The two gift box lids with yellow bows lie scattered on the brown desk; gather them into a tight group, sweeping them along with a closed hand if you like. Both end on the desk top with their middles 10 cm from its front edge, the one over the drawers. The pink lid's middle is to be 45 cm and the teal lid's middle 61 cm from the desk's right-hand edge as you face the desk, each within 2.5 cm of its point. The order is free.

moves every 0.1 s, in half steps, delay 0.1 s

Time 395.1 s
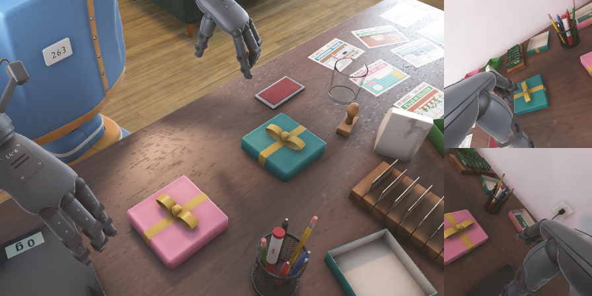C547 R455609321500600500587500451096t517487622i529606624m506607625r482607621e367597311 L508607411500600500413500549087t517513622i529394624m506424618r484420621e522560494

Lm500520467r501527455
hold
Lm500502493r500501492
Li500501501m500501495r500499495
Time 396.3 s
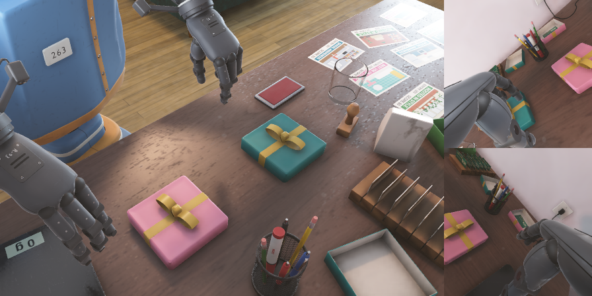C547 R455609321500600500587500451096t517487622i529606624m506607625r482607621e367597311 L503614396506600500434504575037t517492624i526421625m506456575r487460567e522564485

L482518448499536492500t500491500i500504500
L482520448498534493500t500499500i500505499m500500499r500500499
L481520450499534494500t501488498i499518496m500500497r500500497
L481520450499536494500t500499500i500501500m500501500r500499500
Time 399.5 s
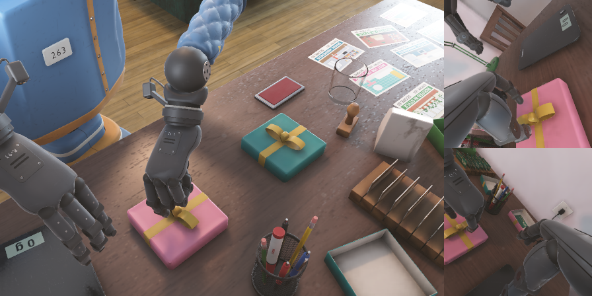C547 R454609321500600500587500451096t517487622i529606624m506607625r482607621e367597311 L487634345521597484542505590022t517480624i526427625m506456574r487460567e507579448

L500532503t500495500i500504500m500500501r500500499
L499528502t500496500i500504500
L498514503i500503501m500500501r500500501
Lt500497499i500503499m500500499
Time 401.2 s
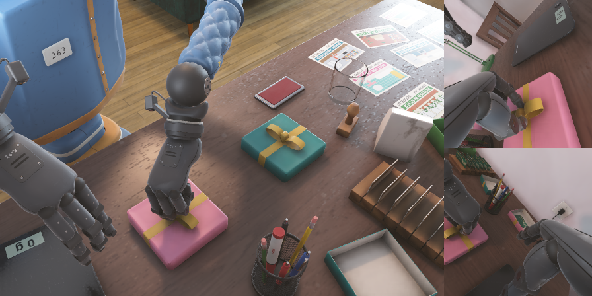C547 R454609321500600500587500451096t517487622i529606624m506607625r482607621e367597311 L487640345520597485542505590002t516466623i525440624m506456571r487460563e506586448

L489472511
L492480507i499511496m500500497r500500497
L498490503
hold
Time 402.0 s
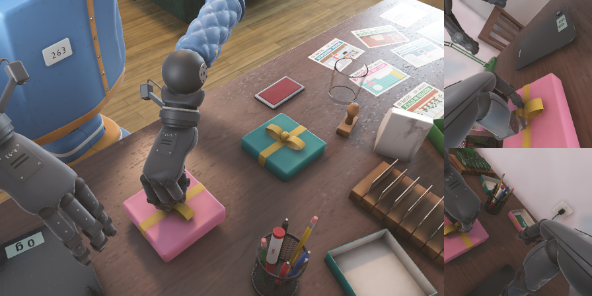C547 R454609321500600500587500451096t517487622i529606624m506607625r482607621e367597311 L486636346520597485542505590002t516466623i525440624m506456564r487459557e507583449

L448496541498502499500
L430498554
L421498563500502500500e511494516
L421498563
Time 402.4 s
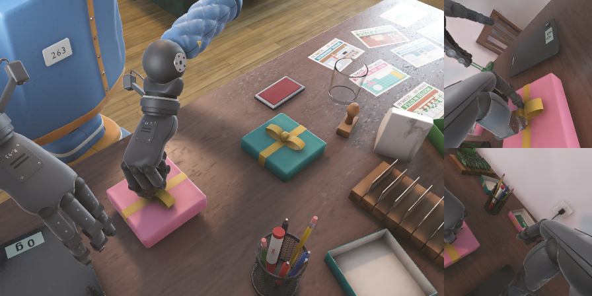C547 R454609321500600500587500451096t517487622i529606624m506607625r482607621e367597311 L475635354521597484543506590002t516466623i525440624m506455563r486457556e510583453

L429500556500502500500
L438506548
L453512537
L465516529
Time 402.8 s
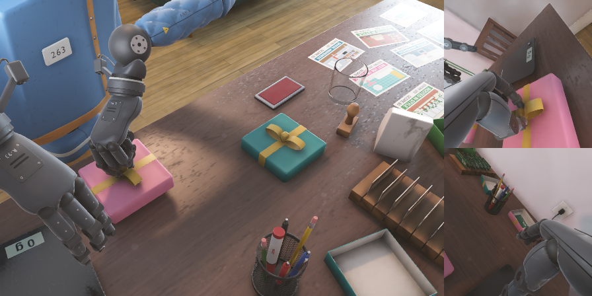C547 R454609321500600500587500451096t517487622i529606624m506607625r482607621e367597311 L459636366521596484544506590002t516466623i525440624m506455563r486457556e511584454

L478518518
L487516510t502492498i499508497
L495508504t501497499i500503499
L498502503t500501500i500499500
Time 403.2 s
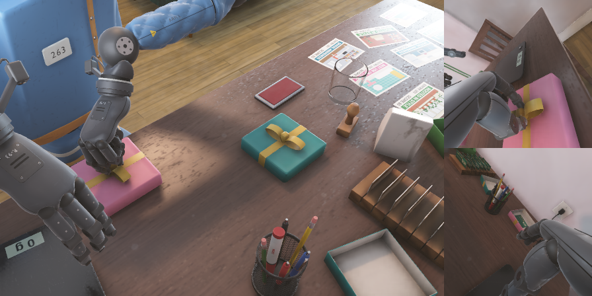C547 R454609321500600500587500451096t517487622i529606624m506607625r482607621e367597311 L454640370521597484544505590002t516467623i525440624m506455563r486457556e510588454

L500500503t500501500i500499500
Lt500502500i500498500
Lt500502500i500498500
Lt500506500i500494500m500500502r500501502
Lt501511500i501490500m500501506r500501505
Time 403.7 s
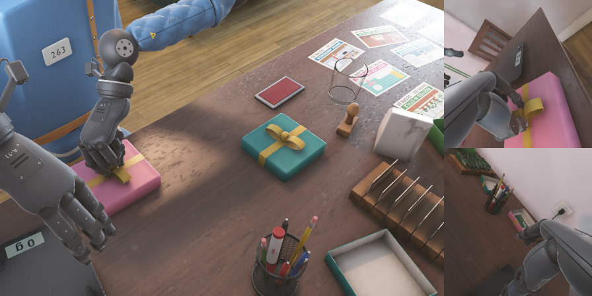C547 R454609321500600500587500451096t517487622i529606624m506607625r482607621e367597311 L454641370520597484544505589006t516469623i525438624m506455563r486457556e510588454

L499494502m500502507r500501505
L499480502i501494501m500501507r500501505
L502464504t500503501m500500506r500501505e504472498
L518452509r500501505
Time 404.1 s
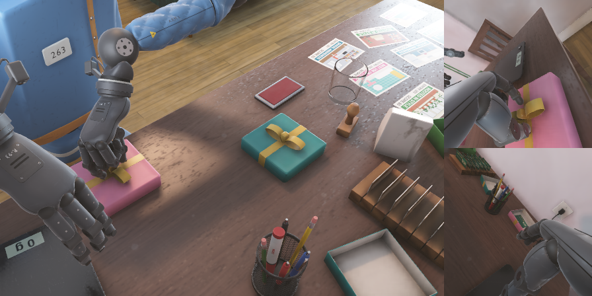C547 R454609321500600500587500451096t517487622i529606624m506607625r482607621e367597311 L454640370520597484544505590020t517479623i526428624m506457570r487458561e510587454

L540450514
L565466520m500500501
L587486525m500500501
L598498528
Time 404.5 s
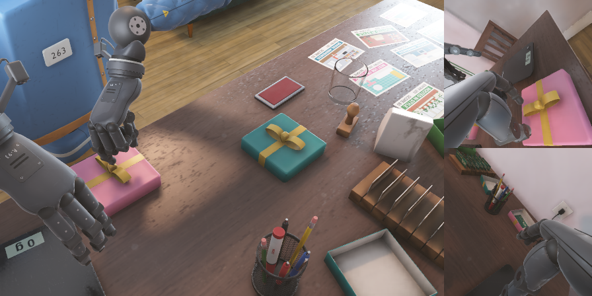C547 R454609321500600500587500451096t517487622i529606624m506607625r482607621e367597311 L463631372520597484544506589022t517481624i526427625m506456574r487459566e515580460

L598500528
L596502527501498498500e520492562
L598502528e516492558
L598502528e513496555
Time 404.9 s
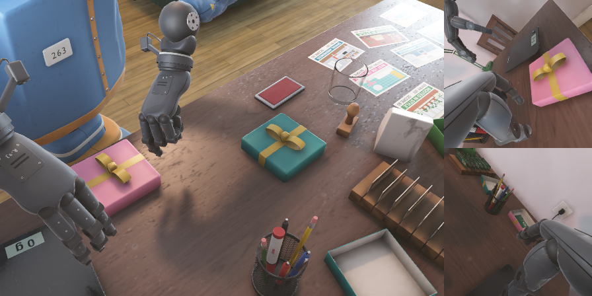C547 R455609321500600500587500451096t517487622i529606624m506607625r482607621e367597311 L484631378521597484544505590022t517481624i526427625m506456575r487459566e520579475

L596502527e511502551
L596502527500498500500e507506543
L596502527e505508539
L595502528e503510532
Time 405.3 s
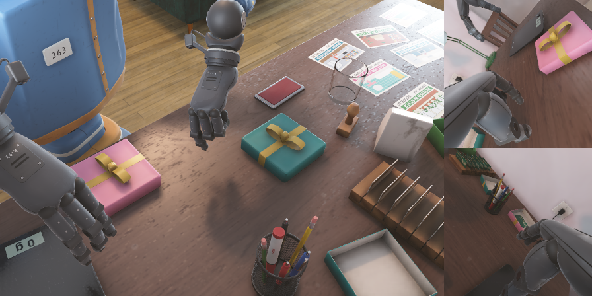C547 R455609321500600500587500451096t517487622i529606624m506607625r482607621e367597311 L506632384521597485543505590022t517481624i526427625m506456575r487459566e523579487

L595502528
L593502527
L587502525500498500500
L574502522
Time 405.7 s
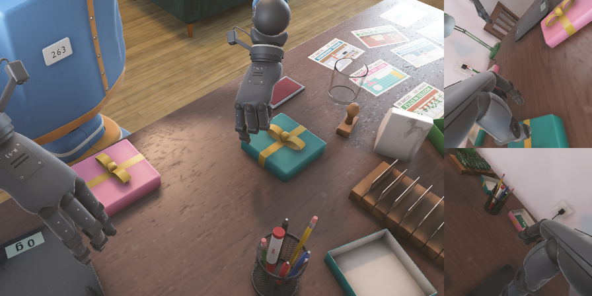C547 R455609321500600500587500451096t517487622i529606624m506607625r482607621e367597311 L527633389521597485543505590022t517481624i526427625m506456575r487459566e523581493

L559500518
L541498512
L525498510
L511498506
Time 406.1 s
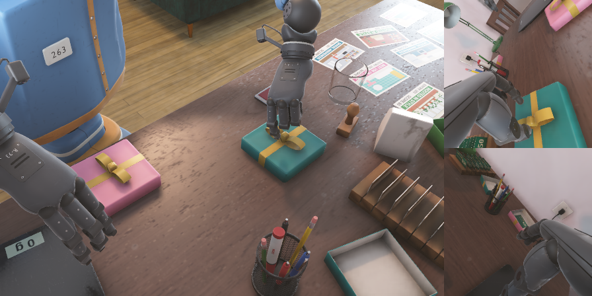C547 R455609321500600500587500451096t517487622i529606624m506607625r482607621e367597311 L541634393520597485542505591022t517481624i526427625m506456575r487459566e523584494

hold
hold
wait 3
L497496500
hold
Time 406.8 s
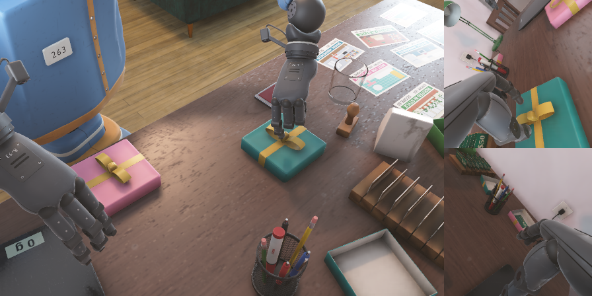C547 R455609321500600500587500451096t517487622i529606624m506607625r482607621e367597311 L542634393521597485542505591022t517481624i526427625m506456575r487459566e523584494

hold
L499498502
hold
L499500502t500496500i499504500
L499512502t501495499i500505499
L498526503498500499500t501491498i500508498m500500497r500500498
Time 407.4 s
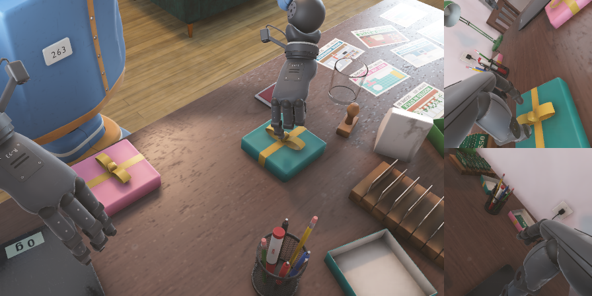C547 R455609321500600500587500451096t517487622i529606624m506607625r482607621e367597311 L542634393521597485542505591021t517480624i526428625m506456575r487459566e523584494

L498530503t500495500i500504500m500499500r500500501e500512497
L498524503t500499500i500502500m500499500r500500501
L499512502t500496499i500505499m500500499r500500499
Lt500501500i500499500m500500501r500501500
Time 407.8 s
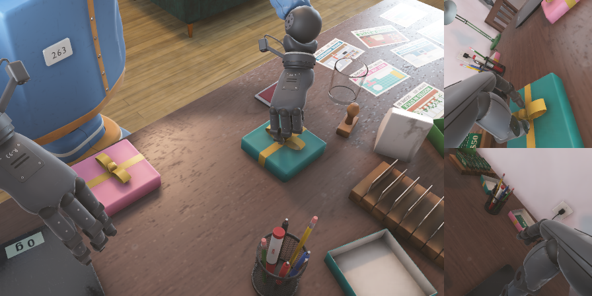C547 R455609321500600500587500451096t517487622i529606624m506607625r482607621e367597311 L542640393521596484542505591012t517474623i525434625m506456574r487459566e523586494

Lt500497499i500503499m500501500r500500499
Lt499501501i500498501m500500502r500500501
Lt500498501i500502501m500500501
Lt500498501
Lt500496500i500504500
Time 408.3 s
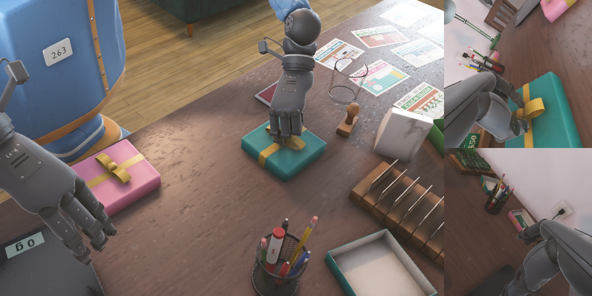C547 R455609321500600500587500451096t517487622i529606624m506607625r482607621e367597311 L542641393521596484542505591009t517472624i525436625m506456575r487460566e523587494

Lt500495500i500505500
Lt500495500i500505500
Lt500501500i500505500
Lt501497499i500503499m500500499
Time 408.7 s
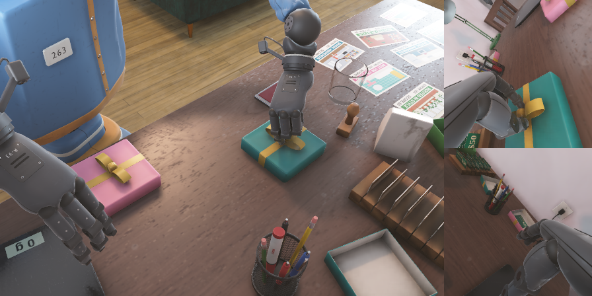C547 R455609321500600500587500451096t517487622i529606624m506607625r482607621e367597311 L542641393521596484542505591004t517469624i525440626m506456575r487460566e523587494

Lt501491497i499508497m500500497r500500498
Lt501489497r500500497
L498496503t501492498i500506498m500500497
L496486502t501492498i499507498m500500497r500500497
L496478502m500500497r500500497
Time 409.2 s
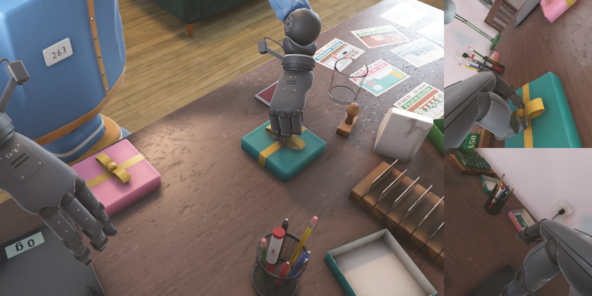C547 R455609321500600500587500451096t517487622i529606624m506607625r482607621e367597311 L542641393521596484542505591003t516468623i525441625m506456572r487459564e523587494

L490472503m500500497
L486472502m500500497r500500497
L490480503t502491498i499509497m500500497
L496490502t502490497i499510496m500500497r500499497
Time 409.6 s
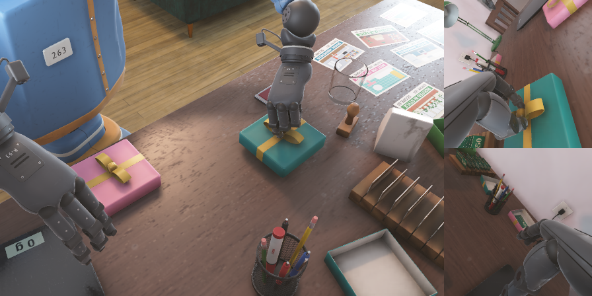C547 R455609321500600500587500451096t517487622i529606624m506607625r482607621e367597311 L540636393521596484542505591003t516468623i525441625m506456568r487459560e523585495

Lt502489497i499511496m500500497
Lt502488496i499512495m500500497r500499498
L495496504t502487496i499513495m500499498r500499498
L482496504
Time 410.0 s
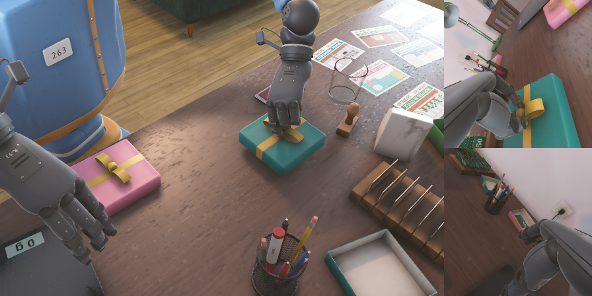C547 R455609321500600500587500451096t517487622i529606624m506607625r482607621e367597311 L540635393521596484542505591002t516467623i525441625m506456564r487458558e523584495

L466498504t503487497r500499499
L442498506500502500500
L421496507e501488508
L408496507500502500500e501484506
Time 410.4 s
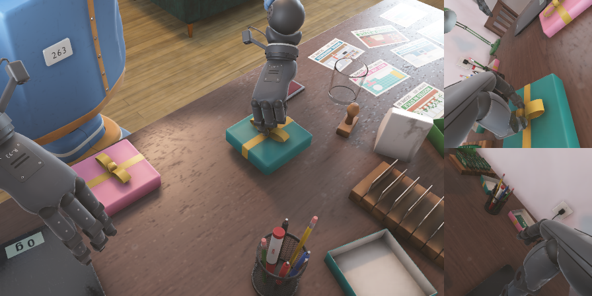C547 R455609321500600500587500451096t517487622i529606624m506607625r482607621e367597311 L530635394521596484543505590002t516467623i525441625m506455564r486457556e523584497

L404496506500502500500e500488503
L401498507502502501500e501494496
L400498508502504501500e500496490
L405498507e500500487
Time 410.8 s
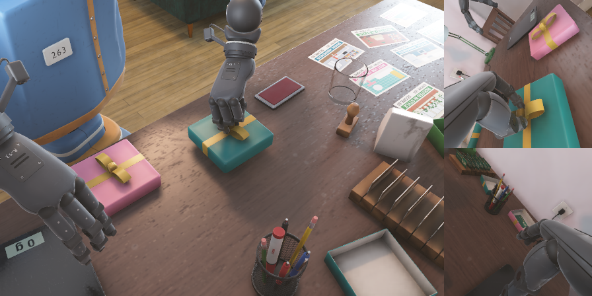C547 R455609321500600500587500451096t517487622i529606624m506607625r482607621e367597311 L509635395521597485544505590002t516467624i525441625m506455564r486457556e523580498

L411498507e499504482
L422504505e500510480
L435506505e499514479
L451512505e498516483
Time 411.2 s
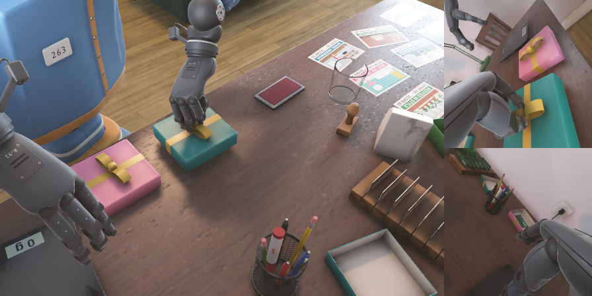C547 R454609321500600500587500451096t517487622i529606624m506607625r482607621e367597311 L491636396521597485545505589002t516467624i525441625m506455564r486457556e523581495

L462514503e498516486
L476516504
L488514503t503490497i499510496
L496508502t501497499i500503499
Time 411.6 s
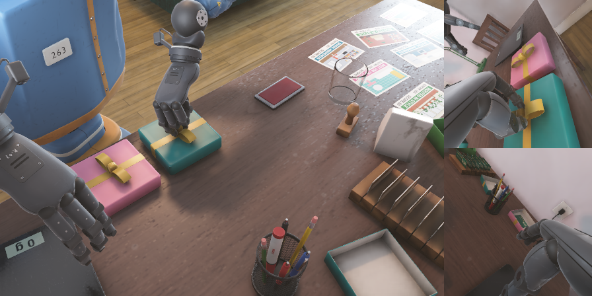C547 R455609321500600500587500451096t517487622i529606624m506607625r482607621e367597311 L485640396521597485545505589002t516467624i525441625m506455564r486457556e523584492

L499504502t500501500i500499500
Lt500501500i500499500
Lt500501500i500498500
Lt500502500i500498500
Lt500506500i500494500m500500502r500501502
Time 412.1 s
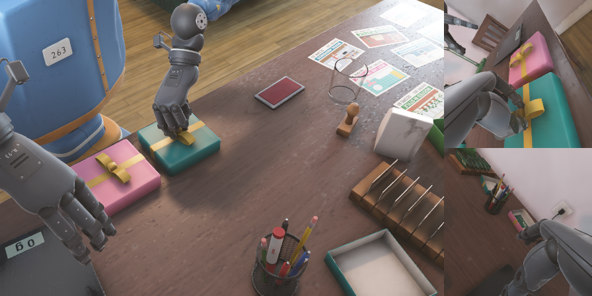C547 R454609321500600500587500451096t517487622i529606624m506607625r482607621e367597311 L484641396520597484545505589005t515469624i525439625m506455564r486457556e523586492

Lt501511500i501489500m500501505r500501505
L498494503t501501500i500498500m500502507r500503506
L498484503t501503500i500496500m500501508r500502507
L500470503t501506500i501494500r500501505
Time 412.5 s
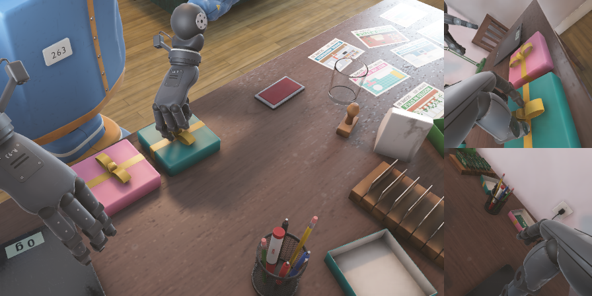C547 R454609321500600500587500451096t517487622i529606624m506607625r482607621e367597311 L484641396520597485545505589016t516477624i526431625m506456568r487459560e523586492

L500454503t500514500i501487500m500499504r500500504
L502440504t500514500i501487500
L512430514
L526426525m500500501
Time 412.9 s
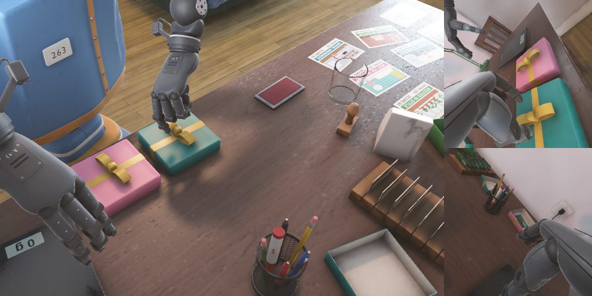C547 R454609321500600500587500451096t517487622i529606624m506607625r482607621e367597311 L484632396520597484545505589031t517486624i526421625m506456574r487460566e523580492

L531436532t500501500e500458543
L528452529
L521466522
L516478515
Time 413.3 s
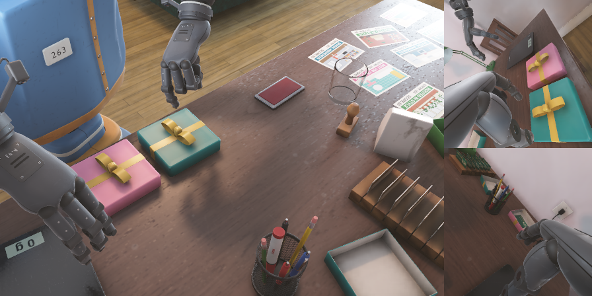C547 R454609321500600500587500451096t517487622i529606624m506607625r482607621e367597311 L490619402521597484545505589037t516490624i527417625m506456575r487460566e523571501

hold
L502496504
hold
hold
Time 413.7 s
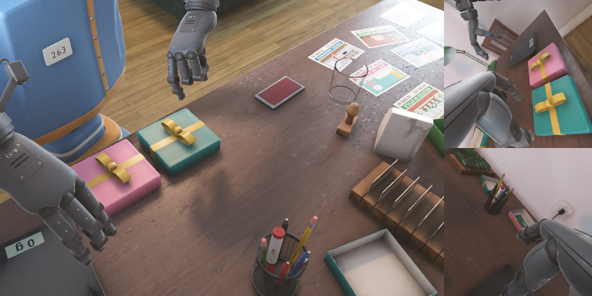C547 R455609321500600500587500451096t517487622i529606624m506607625r482607621e367597311 L493616403520597484545505589037t517490624i527417625m506456575r487460566e523570503

hold
hold
hold
hold
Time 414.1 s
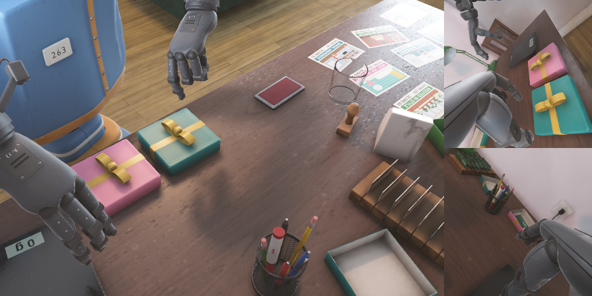C547 R455609321500600500587500451096t517487622i529606624m506607625r482607621e367597311 L493616403521597485545505589037t517490624i527417625m506456575r487460566e523570503

hold
hold
hold
hold
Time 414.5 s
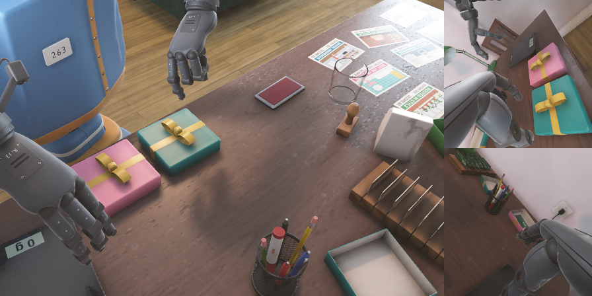C547 R455609321500600500587500451096t517487622i529606624m506607625r482607621e367597311 L493616403521597485545505589037t517490624i527417625m506456575r487460566e523570503

done
